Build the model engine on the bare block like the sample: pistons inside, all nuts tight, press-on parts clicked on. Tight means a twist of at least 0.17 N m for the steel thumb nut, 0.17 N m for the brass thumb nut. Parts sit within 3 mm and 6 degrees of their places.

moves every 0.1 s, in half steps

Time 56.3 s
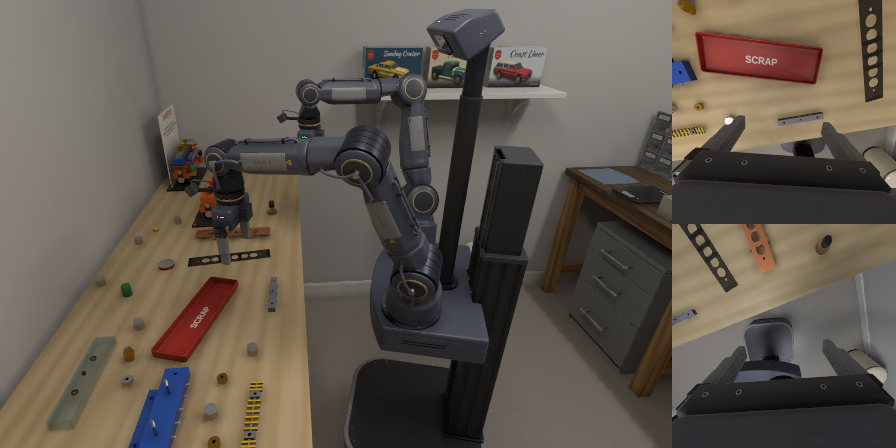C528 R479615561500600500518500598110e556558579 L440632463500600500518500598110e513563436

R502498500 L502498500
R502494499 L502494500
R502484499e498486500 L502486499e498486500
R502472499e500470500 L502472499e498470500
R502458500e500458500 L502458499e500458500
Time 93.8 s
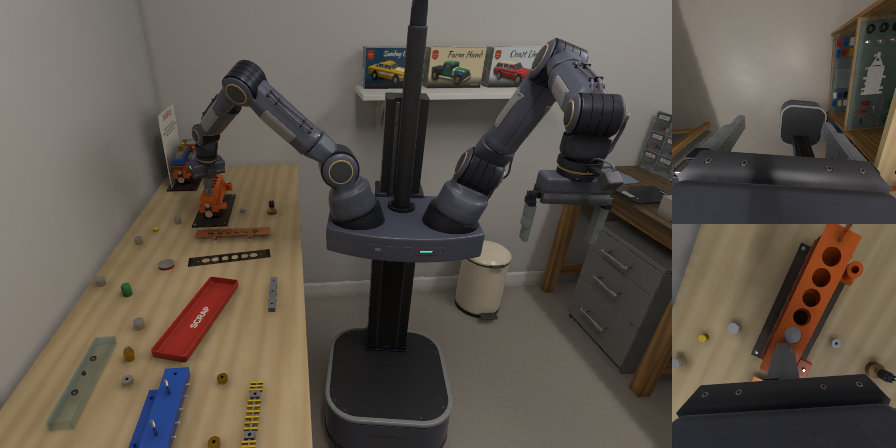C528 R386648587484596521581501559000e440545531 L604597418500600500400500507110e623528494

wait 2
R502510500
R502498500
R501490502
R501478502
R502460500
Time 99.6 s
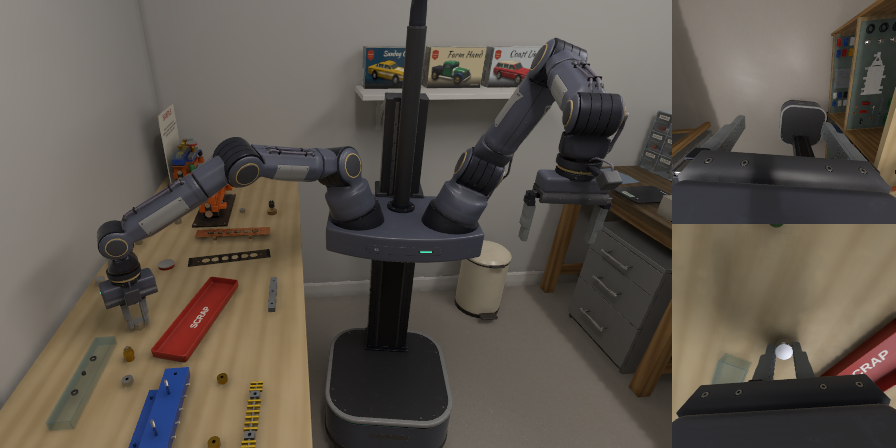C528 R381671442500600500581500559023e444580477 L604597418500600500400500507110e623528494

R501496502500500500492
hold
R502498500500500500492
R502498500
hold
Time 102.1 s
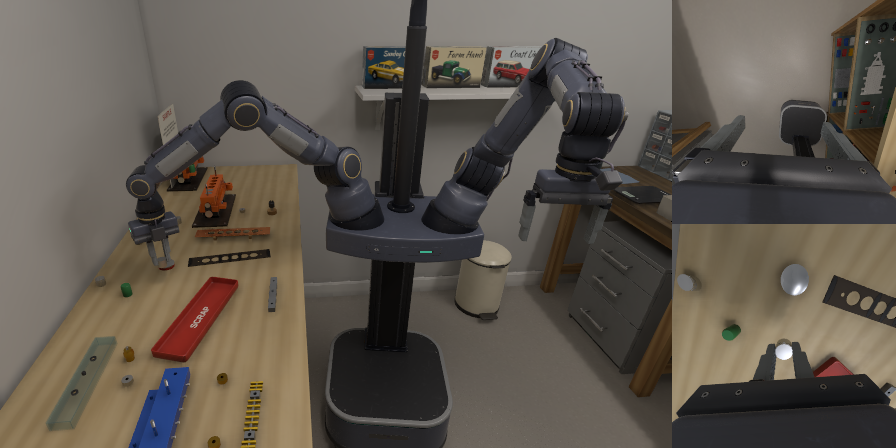C528 R382655489500600500581500559022e445551498 L604597418500600500400500507110e623528494

R504470608
R504470608
R504468610
R504468608
R504468608
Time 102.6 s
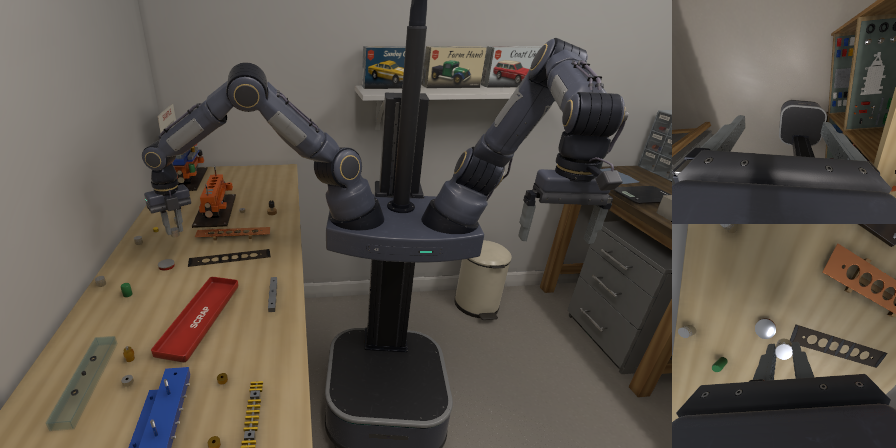C528 R382648514500600500581500559022e446544511 L604597418500600500400500507110e623528494

R504470608
R504468610
R504470608
R504468608
R504470606
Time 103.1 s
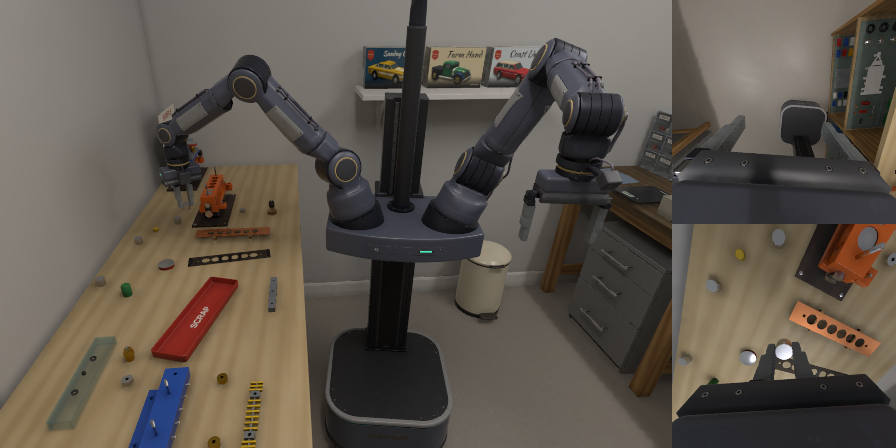C528 R382639545500600500581500559022e446541522 L604597418500600500400500507110e623528494

R504470606
R504470610
R504472610
R503474612
R503480612
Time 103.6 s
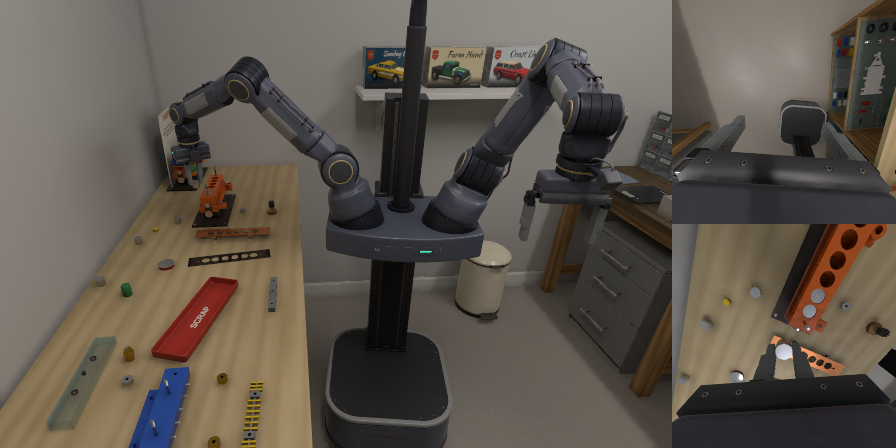C528 R383632574500600500581500559022e441544532 L604597418500600500400500507110e623528494

R504488610
R505496614
R505498614
R503500612
R504500610
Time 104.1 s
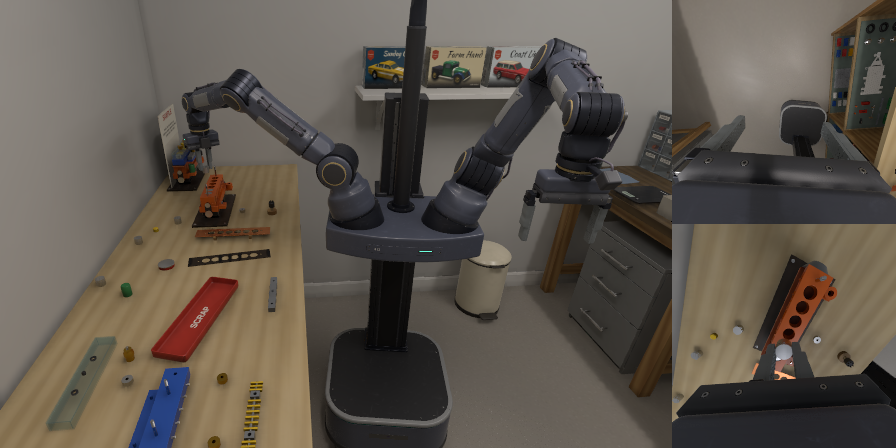C528 R383631603500600500581500559022e434554546 L603597418500600500400500507110e623528494

R504500606
R505498588
R503498563
R502498532
hold
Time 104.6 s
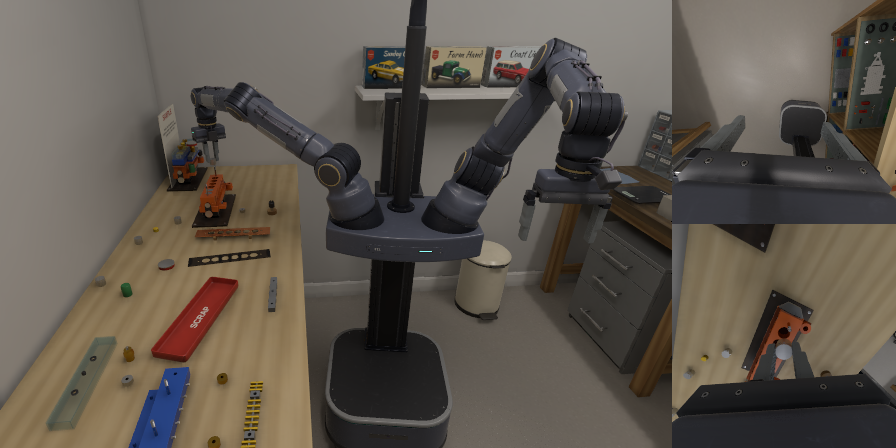C528 R383631622500600500581500559022e432564562 L603597419500600500400500507110e623528494

R502498500
hold
R502502500
R502520499
R503540497
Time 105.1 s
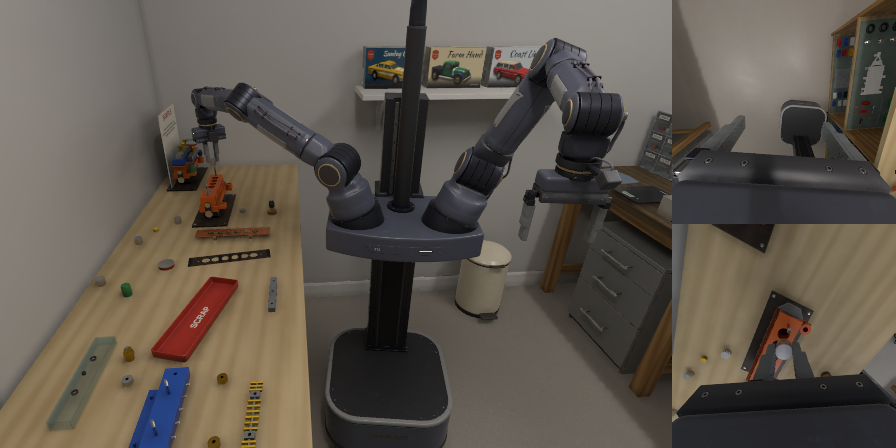C528 R383633622500600500581500559022e432564562 L604597418500600500400500507110e623528494

R502552499
R502550500
R502542500
R502532499
R502524500
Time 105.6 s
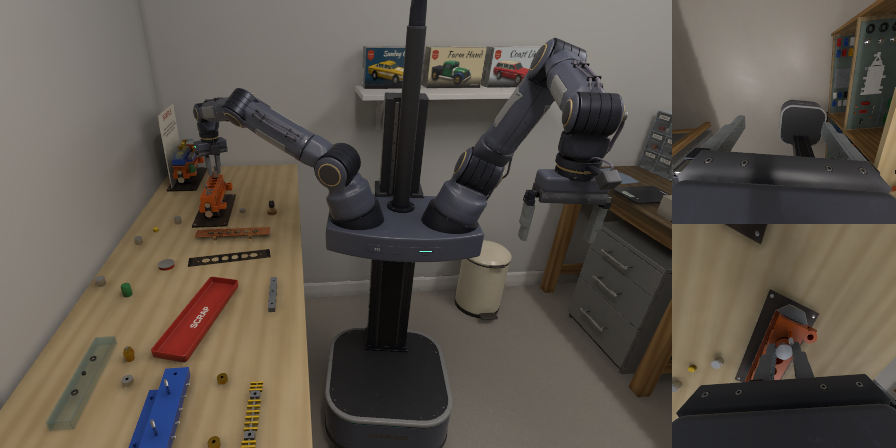C528 R383645622500600500581500559022e430568561 L603597419500600500400500507110e623528494

R502520500
R502512500
hold
hold
R502506500498500500510
R502506500498500500507
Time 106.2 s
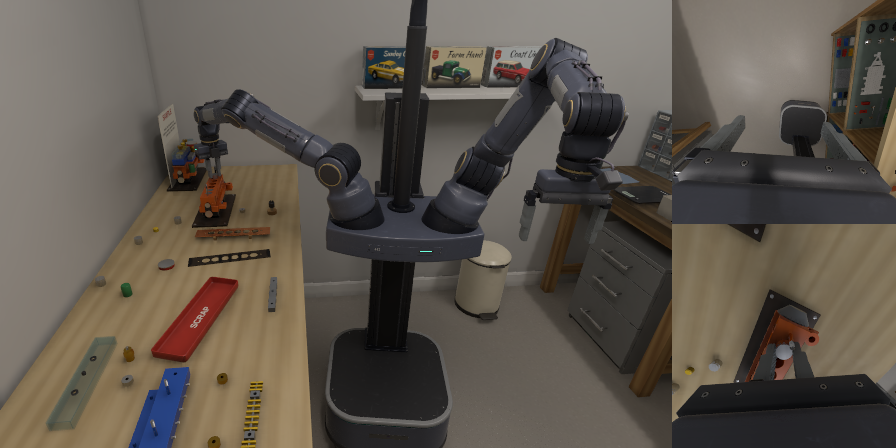C528 R383647622500600501581500559022e429569562 L604597418500600500400500507110e623528494

hold
hold
R502500500
hold
R502494500503500503500
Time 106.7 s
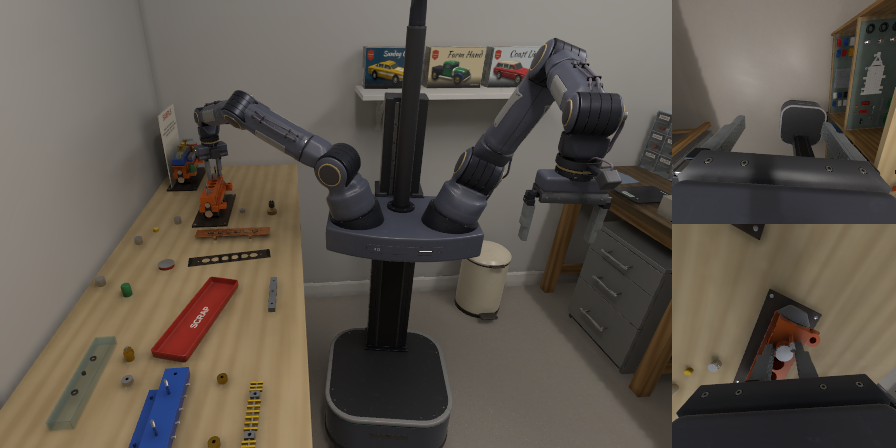C528 R383648622500600500581500559029e429570562 L603597418500600500400500507110e623528494

R501490502511500507500
R499484504517500513500
R497478505522500518500
R498476508524500518500
R500480506519500515500
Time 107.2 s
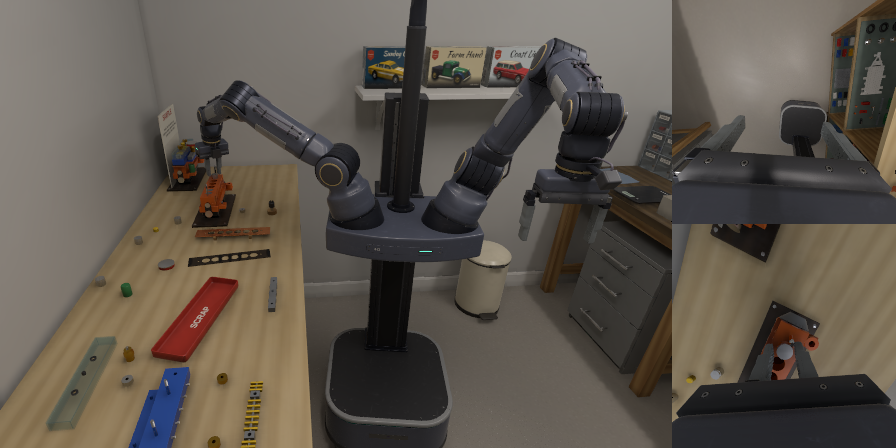C528 R382645623490599513581500559029e431561553 L603597418500600500400500507110e623528494

R501488504512500509500
hold
R502498500
R502498500
R502498500500500500492
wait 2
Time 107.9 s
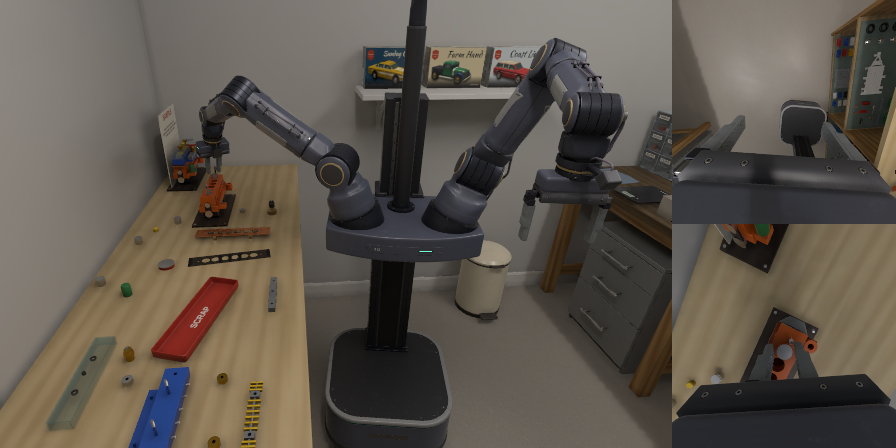C528 R382643623485597521581500559029e432558551 L604597418500600500400500507110e623528494

hold
hold
R498498500500500500492
hold
R493498496500498502494
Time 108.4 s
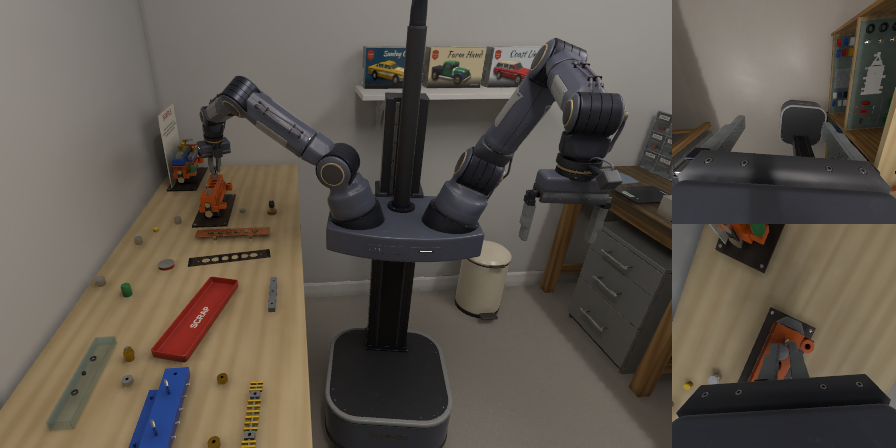C528 R383643624486597521581499558014e432558551 L604597419500600500400500507110e623528494

hold
R489498493499498504497
hold
hold
R500506500
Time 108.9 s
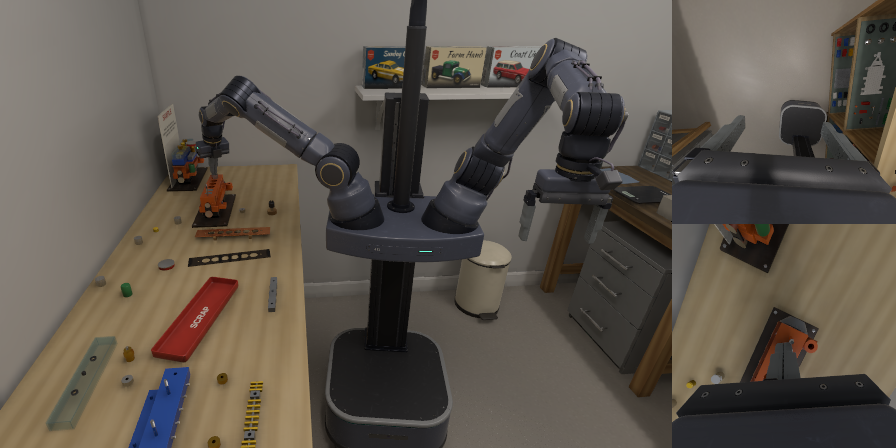C528 R382643623485597521581500559000e432558551 L604597418500600500400500507110e623528494

R504514501
R504522501
R504528501
R501536502
R501538502
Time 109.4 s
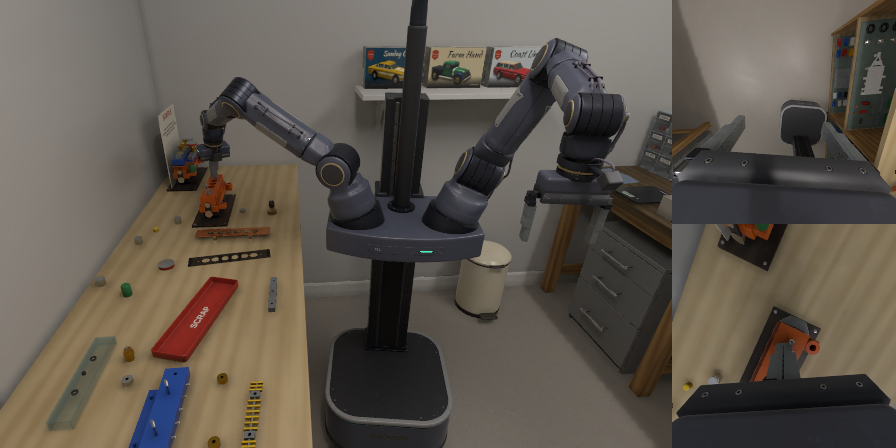C528 R382646623484596521581501559000e431559551 L604597418500600500400500507110e623528494

R503532503
hold
R504520501
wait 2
R504510501
R504498501
